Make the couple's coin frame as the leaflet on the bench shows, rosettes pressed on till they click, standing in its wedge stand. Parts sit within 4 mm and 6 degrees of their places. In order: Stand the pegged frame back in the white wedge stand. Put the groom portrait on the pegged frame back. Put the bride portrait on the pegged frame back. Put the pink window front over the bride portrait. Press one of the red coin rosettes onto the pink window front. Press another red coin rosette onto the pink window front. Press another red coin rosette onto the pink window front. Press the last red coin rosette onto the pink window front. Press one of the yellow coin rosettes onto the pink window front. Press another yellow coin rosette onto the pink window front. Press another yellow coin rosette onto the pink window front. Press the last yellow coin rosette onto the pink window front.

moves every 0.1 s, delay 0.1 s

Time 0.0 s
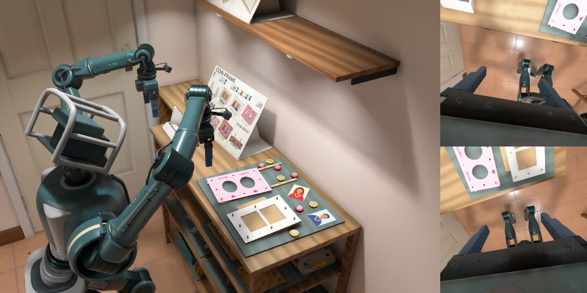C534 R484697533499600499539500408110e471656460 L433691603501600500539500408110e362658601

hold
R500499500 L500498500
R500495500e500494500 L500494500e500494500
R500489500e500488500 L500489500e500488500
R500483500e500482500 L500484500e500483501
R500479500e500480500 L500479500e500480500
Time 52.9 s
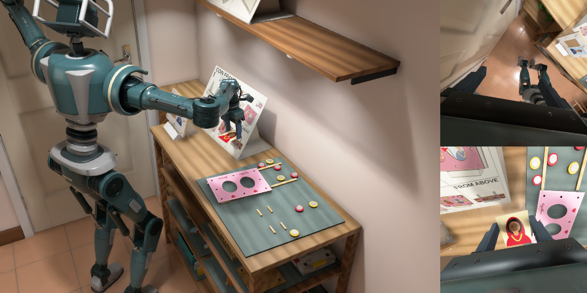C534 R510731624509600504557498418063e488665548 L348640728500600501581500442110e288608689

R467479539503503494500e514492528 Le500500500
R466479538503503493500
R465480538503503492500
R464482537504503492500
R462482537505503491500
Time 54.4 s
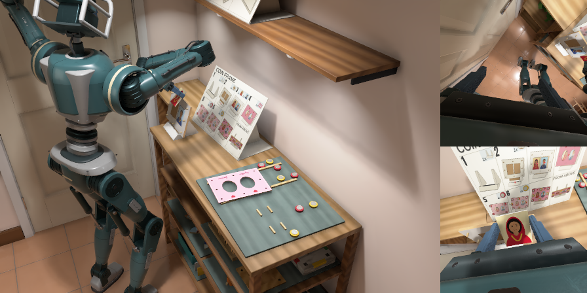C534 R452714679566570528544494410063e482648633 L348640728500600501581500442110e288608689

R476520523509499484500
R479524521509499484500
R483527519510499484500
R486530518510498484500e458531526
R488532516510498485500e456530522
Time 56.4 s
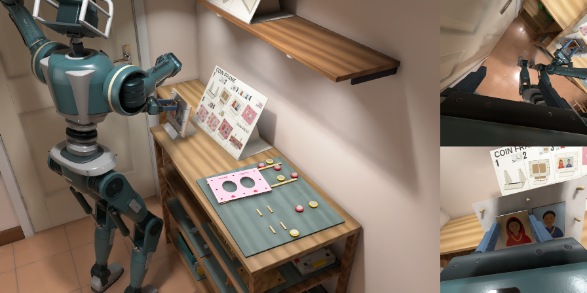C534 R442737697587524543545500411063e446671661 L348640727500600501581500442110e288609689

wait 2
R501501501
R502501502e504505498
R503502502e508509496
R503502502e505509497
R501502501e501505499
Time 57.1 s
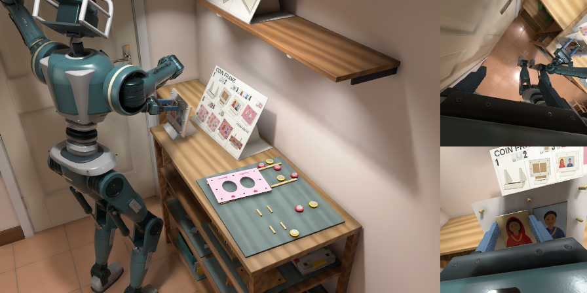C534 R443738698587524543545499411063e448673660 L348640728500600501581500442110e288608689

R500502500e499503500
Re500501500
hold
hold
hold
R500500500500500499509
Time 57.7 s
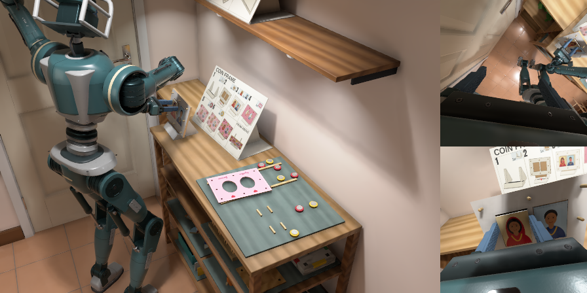C534 R443739698587524543545500411063e449674660 L348640727500600501581500442110e288608689

hold
R500500500500500500500
hold
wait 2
R493498497e493496503
R486497493500500500496e486491506
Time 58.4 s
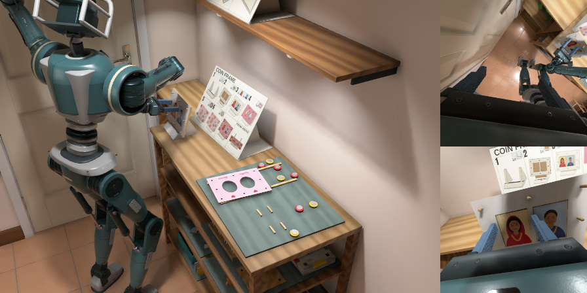C534 R443739698587524543545499411072e448674660 L348640728500600501581500442110e288608689

R480497485497500502500e483489507
R479500477493500505495e488488505
R485505472489499509500e502490500
R494510472486499511497e514492496
R501512472485499512500
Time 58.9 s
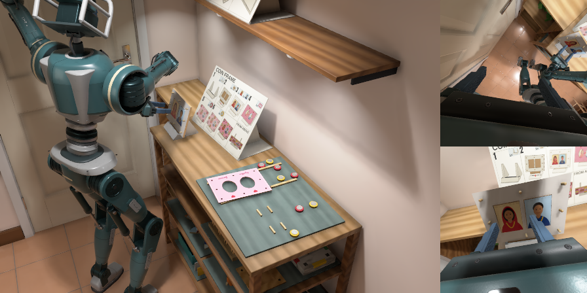C534 R435738689585533542546494411066e443669662 L347640728500600501581500442110e288608689

R502511473485498512497
R503510474485498512500
R504510476484497512497
R505509478485496513500
R506508478485496513497e529487483
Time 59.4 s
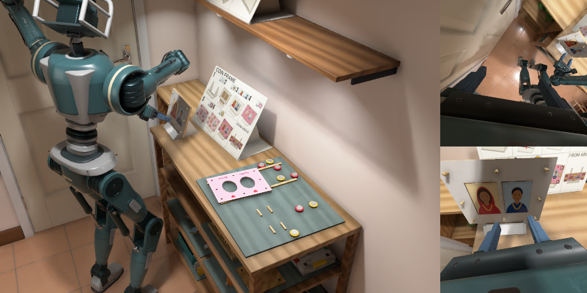C534 R436744675573560532552481417057e456666657 L348640727500600501581500442110e288608689

R508507479486495513500
R510507480486494513497
R512506481487493513500
R514505482487493513497
R516504482488492513500
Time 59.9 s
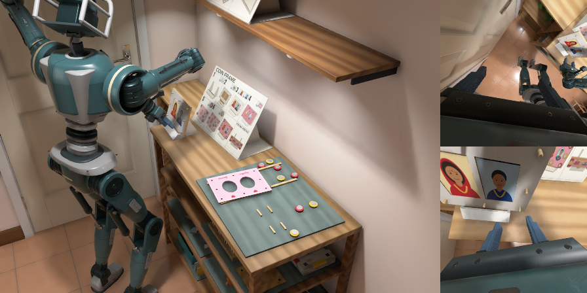C534 R440748664553582520566474429051e473660645 L348640728500600501581500442110e288608689

R519504481489491513497e533491457
R522503480489490513500e537501445
R526502478490488513497e537508433
R529502476491487512500e532512426
R532502474492486511500e524516421
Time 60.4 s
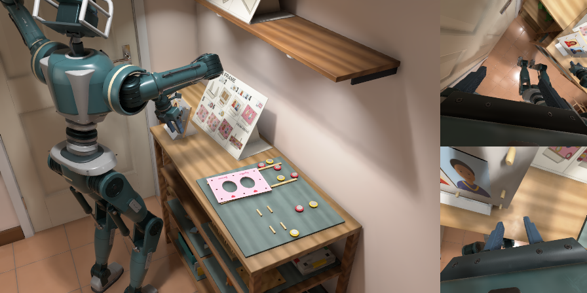C534 R451749654530595509582479447042e492658620 L348640728500600501581500442110e288608689

R537502470493485511500e515516414
R540503466494484510500e505513416
R541503462495484508500e496509422
R541503460496484506497
R540504458497484505497
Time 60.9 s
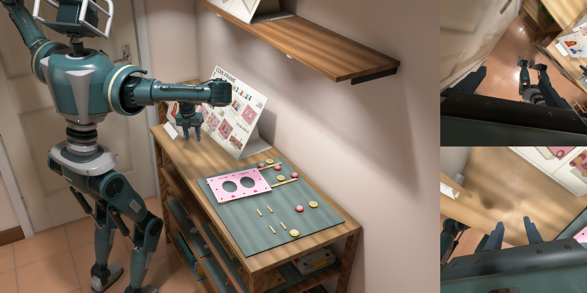C534 R470750638510599503596491473042e498665577 L348640727500600501581500442110e288608689

R538504458497485504500
R537505456497485504500
R537505454498485503500
R536505454499486502500
R535505454499486501500
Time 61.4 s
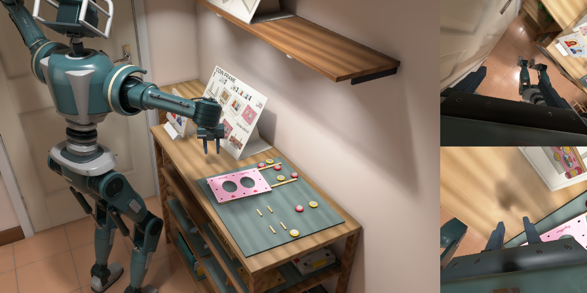C534 R490753616501600500600499500039e488667547 L348640728500600501581500442110e288608689

R534506453499486501500
R532506453499487501500
R532506453499487500500
R529506454499488500500
R523505464499490500500
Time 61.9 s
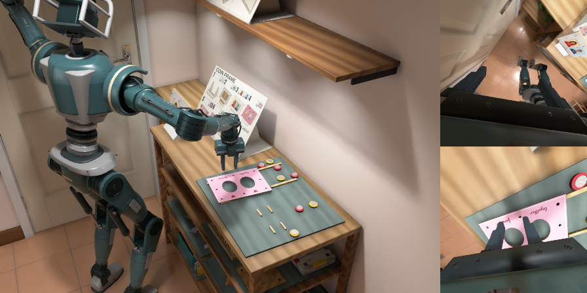C534 R508755592499600500597501524039e476668533 L348640727500600501581500442110e288608689

R515503476500494499500
R508502488500497499500
hold
hold
hold
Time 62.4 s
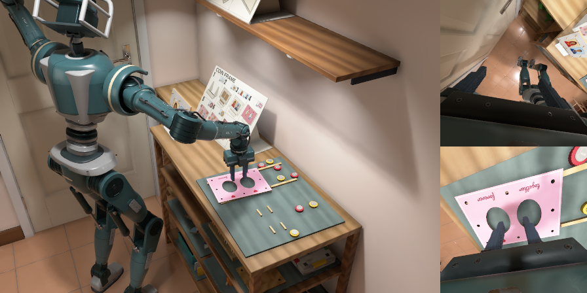C534 R516757581500600499594500533039e473668530 L348640727500600501581500442110e288608689

R500505500
R500510499501499500500
R500515499
R499516499
R499513499
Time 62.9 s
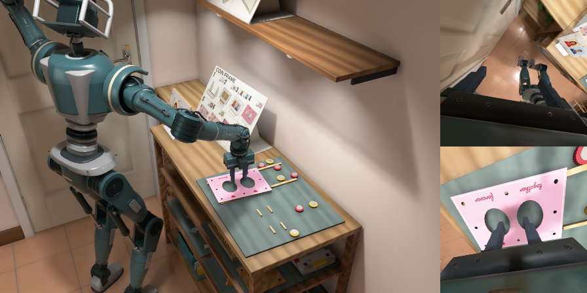C534 R516761581500600500594500534039e474667531 L348640727500600501581500442110e288608689

R500508500
R500504500
R500502500
hold
hold
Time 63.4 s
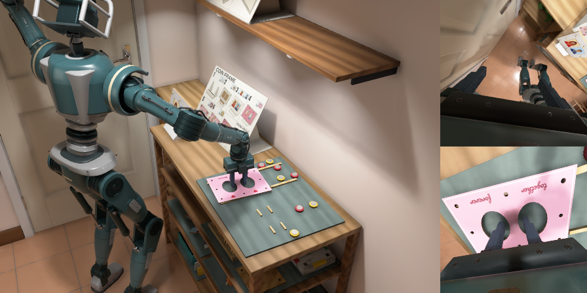C534 R516765580500600500594500534039e476667533 L348640728500600501581500442110e288608689

R500500500500500500461
hold
hold
hold
hold
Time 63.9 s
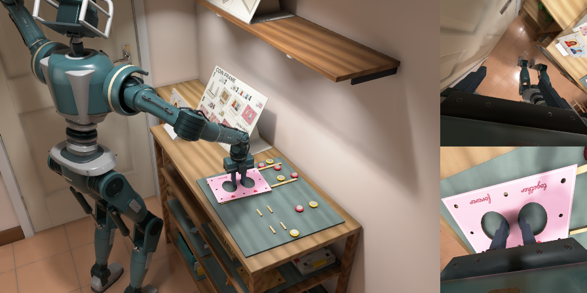C534 R516765580500600500594500534027e476667533 L348640728500600501581500442110e288608689

hold
R500494501
R500487502e493503494
R498477510500497500500
R496471520501494499500
R493467532500491499500
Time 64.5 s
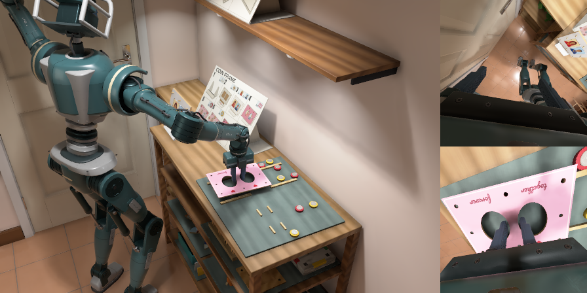C534 R515758583500600501593500537027e474668531 L348640727500600501581500442110e288608689

R491467540500489499500
R488467546501487498500
R487468546501486497500
R485469546501486497500
R483470546501486497500
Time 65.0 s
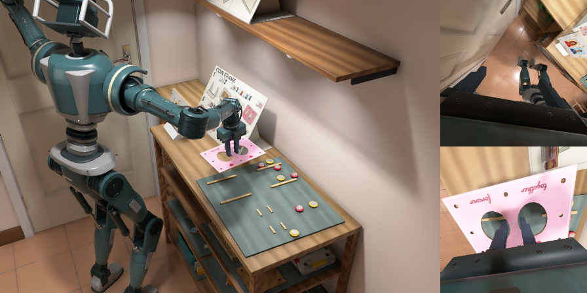C534 R509741605504600502583495556027e479667535 L348640727500600501581500442110e288608689

R482471545501485496500
R480472545502485495500
R478473544502486495500
R476474545501485494500
R474476545501485493500e520488538 Le500500501
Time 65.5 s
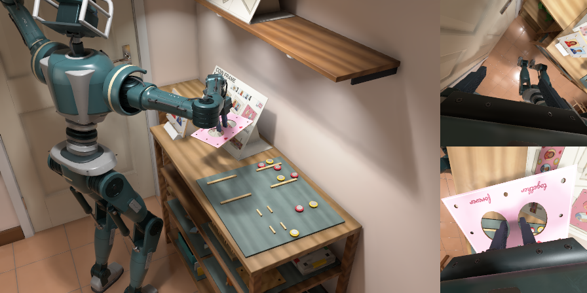C534 R498726628512599506564488576027e488665548 L348640727500600501581500442110e288608689

R472478544501485492500
R469479544501484491500
R467482542501484491500
R465485542501484490500e510484555
R465488539500485489500e506484558
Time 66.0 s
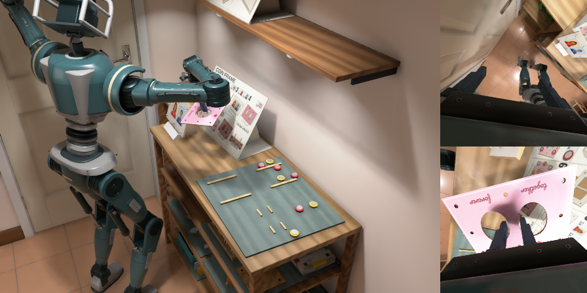C534 R482715651524596513538478590027e497659571 L348640728500600501581500442110e288608689

R463491537500485487500e501484563
R464494534500486487500e496486561
R464498531500487486500e490488563
R465501529500487486500e483492564
R465505526500488485500e478493563
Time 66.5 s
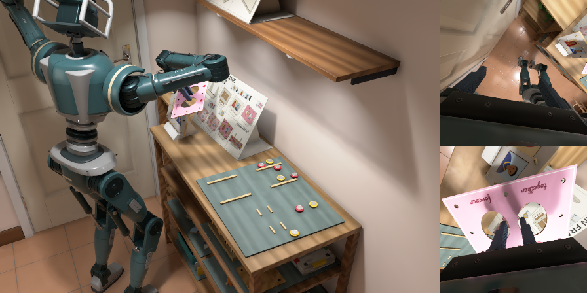C534 R463712668543588521508473596027e496651604 L348640727500600501581500442110e288609689

R466507524499489485500e474497561
R468511521499489484500e468502559
R469514519498490483500e462498557
R472517516499490483500e451490554
R475519514499491483500e448489548
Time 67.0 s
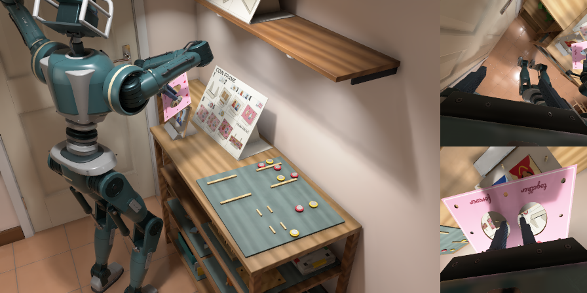C534 R446718679561573530481477596027e480649636 L348640728500600501581500442110e288608689

R478523512498492482500e447502544
R482525510498493482500
R487529507498493482500
R492533505498494482500
R497535503498495482500e469540517
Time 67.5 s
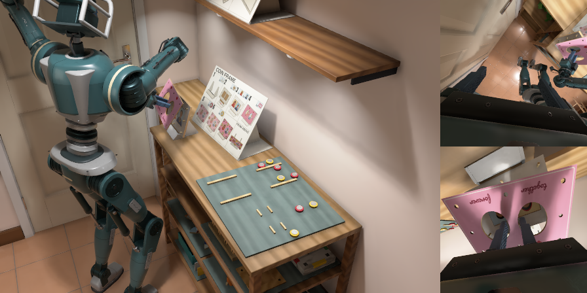C534 R437731684577551538462489592027e454653657 L348640728500600501581500442110e288608689

R501536502499495483500
R504529500500496487500e483536505
R505520500500497491500e497529499
R504511499
hold
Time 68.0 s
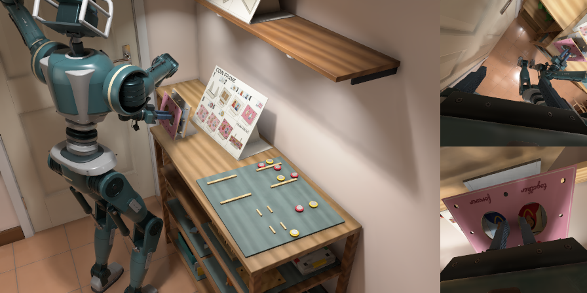C534 R438746685585532543455500589027e443672662 L348640728500600501581500442110e288608689

hold
hold
R503496502
R507492503
R511490505499500500500
R512490505
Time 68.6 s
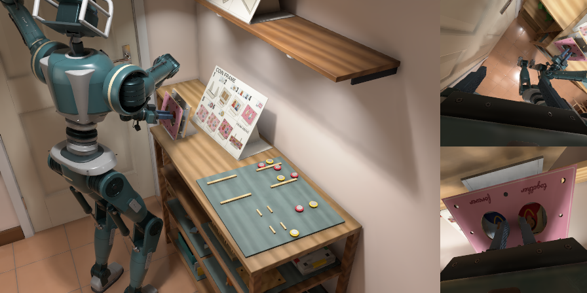C534 R440745686585532543455500589027e444672661 L348640728500600501581500442110e287608689

R510494505
R506498503
hold
R501500500
hold
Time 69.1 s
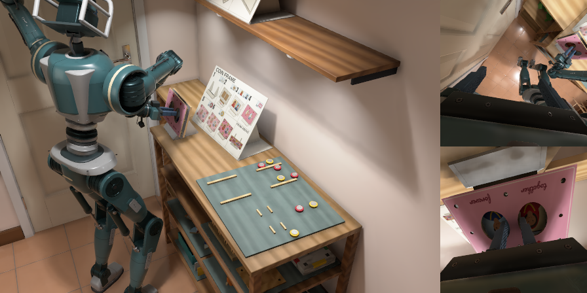C534 R444742688585532542455501589027e447668661 L348640728500600501581500442110e287608689

hold
R501501501
R503502502
R505503503
R506503503
R506502503
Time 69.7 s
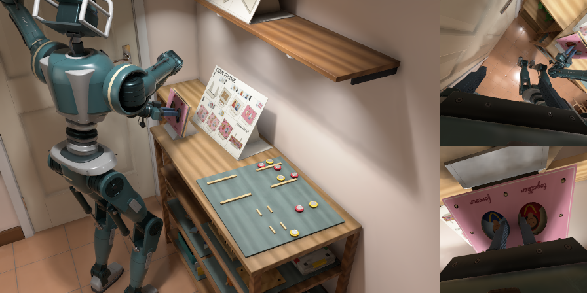C534 R445743689585532542455501589027e448669660 L348640728500600501581500442110e287608689

R505502502
R503501501
hold
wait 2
R500500500500500500511
hold
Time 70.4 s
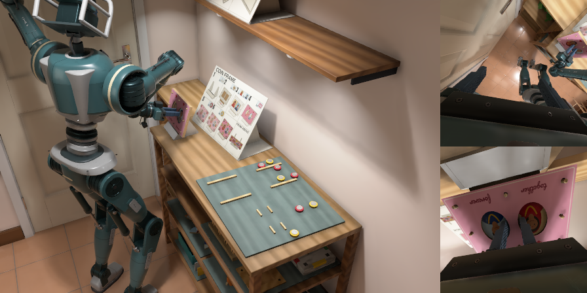C534 R447743689585532543455501589027e449668660 L348640728500600501581500442110e287608689

hold
hold
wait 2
R494498497 L497508499500500500492
R486496493 L492518497500500500484
R476495487500502502500 L485533495
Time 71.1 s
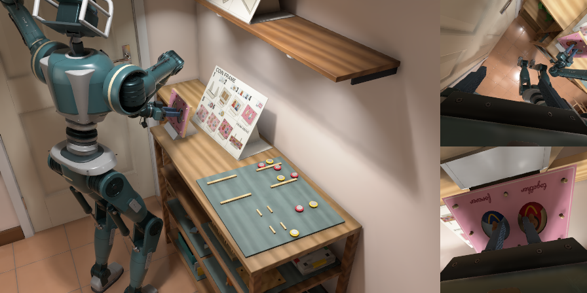C534 R446743689585532543455501589038e448668660 L347641727500600501581500442107e287609689

R470496483499505505500 L480544494500500500487
R472501481498509508500 L478551493
R479507481497512511500e500511499 L478551493500500500492
R487511480498514513500e506510497 L478552493e471548505
R493511480499514513500e511508495 L478550493499500500492e474555506
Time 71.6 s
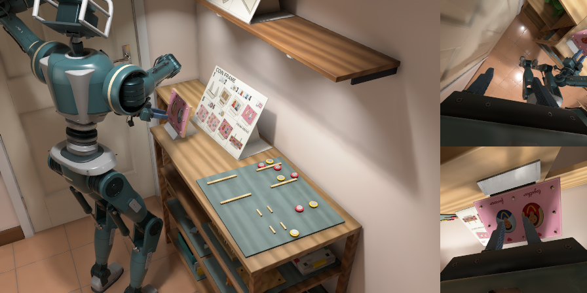C534 R433743680585542532465499594038e446673661 L338664724500600501581500442077e272626691

R498509481500512512500e512501495 L481543493e480550503
R501507483500510511500e510494497 L485538494e485525491
R504506483500510510500e510490497 L486536495500500501491e488496477
R508506479501511511500e517489493 L485541494500499501500e490487473
R512506475502512513500e525486489 L488547493499497500492
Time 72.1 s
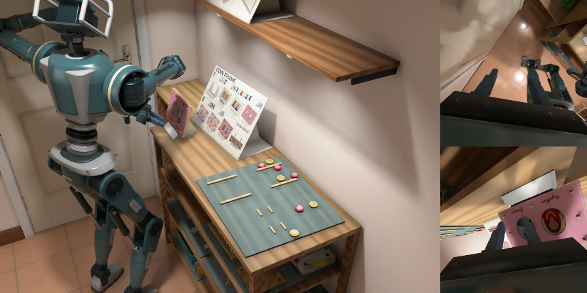C534 R432747670579560513487495599038e451672659 L329687721501600501581500442061e262643688

R518506472502513514500e532486483 L501550494498494500500
R525506470503514514497 L515548496498491501493
R531505469503513514500 L529535500497490502500
R535504468504512513500 L536521503497490502500
R534502471504510511500 L536510505498490501500
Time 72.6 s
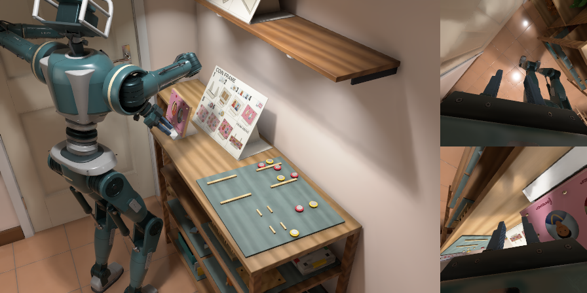C534 R443750656563577500512490599035e470666648 L333710719500600497587499451046e263648693

R532501474503509509500 L534505505498491500500e534575537
R532501476503508508496 L534501506498492501500e539554532
R537501474503508509500 L540501507498492502500e545536532
R543500472504508510500 L545501507498491502500e549520531
R545500472504508510500e525496408 L546501506498491501500e547506527
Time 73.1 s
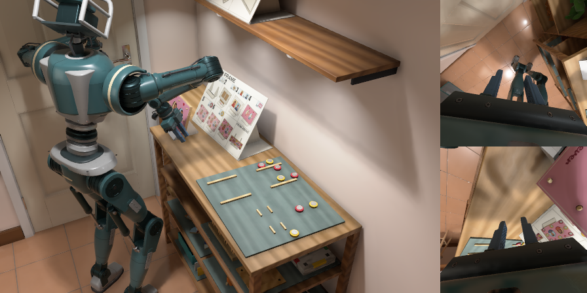C534 R461751642548588496530488595031e491659620 L351713723499600493594498467046e281681714

R544500472504507509497e515511399 L545501506498490501500e543498523
R547500472503507508500e503518398 L546502506498490501500e543491521
R549500473503507508500e489519408 L547502506498490502500e541488518
R549500474503506508500e482517423 L547502504498489501500e540485515
R550500474503506508500e478511439 L547502503498489501500e542481513
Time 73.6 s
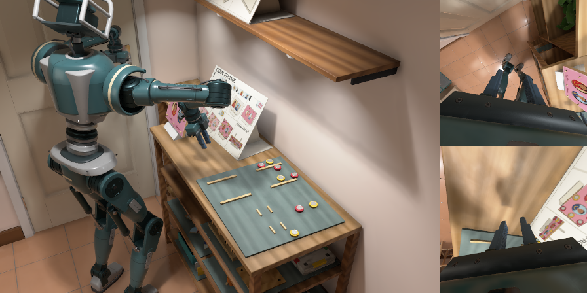C534 R485751629532595497544488589028e497663571 L376713726497599488599501484046e305680726

R551500475503505507500 L547502501499489502500e543488509
R551500477503504507500 L548502500499489502500e546496505
R551500479502504507500 L548503497498489501500e547499502
R551501480502504507500 L548503495498488501500e546500499
R551502482502503507500 L547502492498488502500e546502495
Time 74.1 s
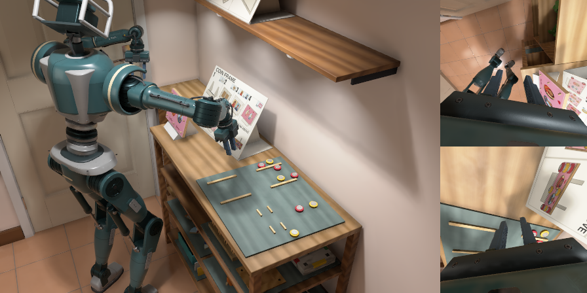C534 R512751616518598499554491584028e489666549 L401714727496599484600504504046e329675731

R551504484501502508500 L546503489498489502500e546502492
R550509491500500508500 L545504485498489502500e544500490
R547514498500498508500 L545504483499488502500
R531516506499497506500 L544503480499488502500
R512515512499497503500 L542503477498488502500
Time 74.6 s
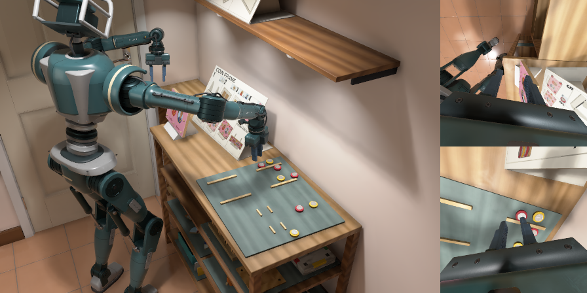C534 R538755611503600501557498582028e493666559 L425716720496598479596509525046e353675727

R501509510 L539504474498489502500
R500503503500500500500 L536503473499490502500
R500500500 L528503477499492502500
L519502484499494501500
L509501493
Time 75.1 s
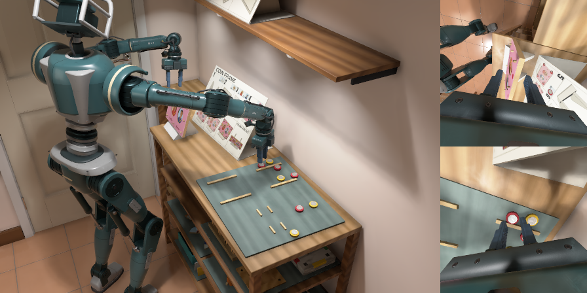C534 R541759614500600500555500584028e496667567 L445717707496597475589515542046e372674717

L503500498500499500500
hold
hold
R499505499 L501503498
R499510498 L501507496
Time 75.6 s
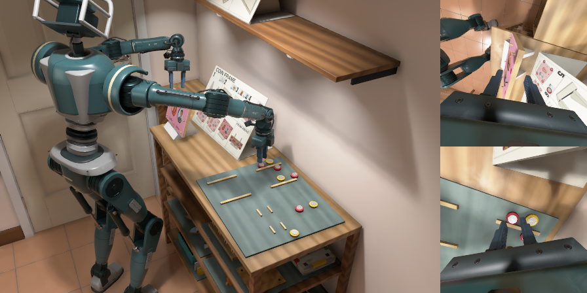C534 R541759614500600500555500584028e496667566 L447718706496597475588516545046e374674715

R499513498 L500514494499500502500
R500513499 L498520493498501504490
R500510499 L497526492496501507500
R500506500 L497527492495500509480
L497522493496500508500
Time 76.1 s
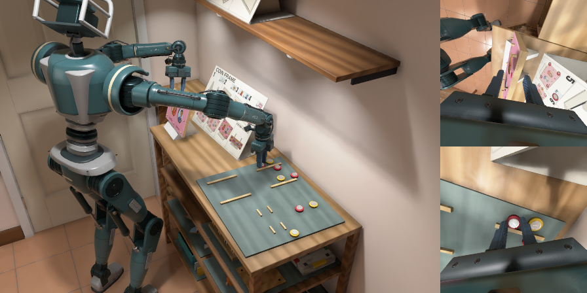C534 R541765613500600500555500584028e496669568 L447726703490595472587522544037e377678713

R500502500 L498514495498500505500
L499507498
L500503499
hold
hold
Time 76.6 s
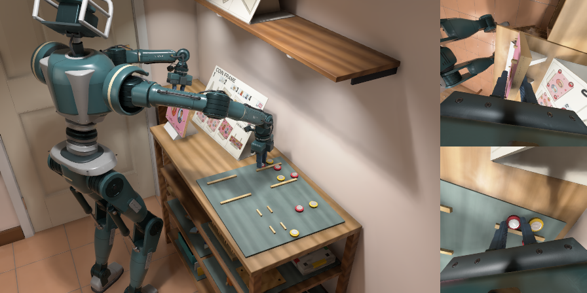C534 R541765613500600500555500584028e496669568 L446733700483593468585531543026e381681709

hold
hold
L501500501
hold
hold
L501500500
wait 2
R500502500500500501472 L500500500500500501474
hold
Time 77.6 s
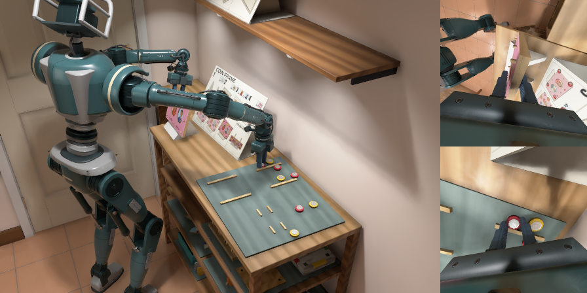C534 R541765613500600500555500584028e496669568 L446733701483593468585530543026e381681708

L501500500500500500500
hold
hold
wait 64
R500495500 L500501500
R499487499500501500500 L500502500
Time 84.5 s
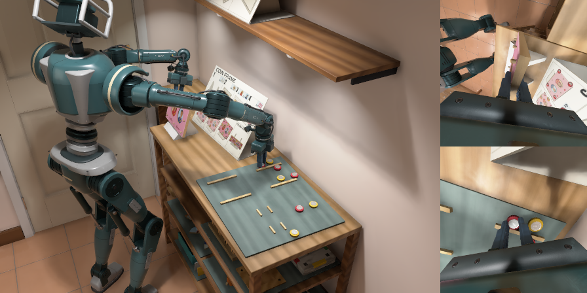C534 R541765614499600500555500584021e496669569 L446733701482593468585531543012e381680708

R499480496500505500500 L500504500
R498479493500510500500 L500506500
R492481494500515499500 L500507500
R484483497500518498500 L500508500
R473485502501519498500
